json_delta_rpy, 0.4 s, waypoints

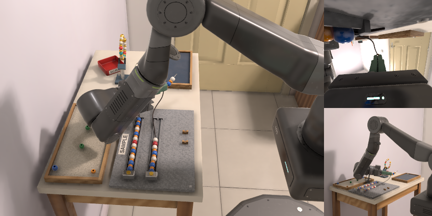R 498 -173 66, -72 -67 -17, 68 -73 -2, 1. Base. Camera 443 575 637, 6 -75 -66, -100 -7 0

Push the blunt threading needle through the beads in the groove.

{"arm": {"position": {"x": -1.9, "y": 2.4, "z": -7.1}, "rotation": {"roll": 2.6, "pitch": -4.1, "yaw": -4.2}, "grip": 0.00}}
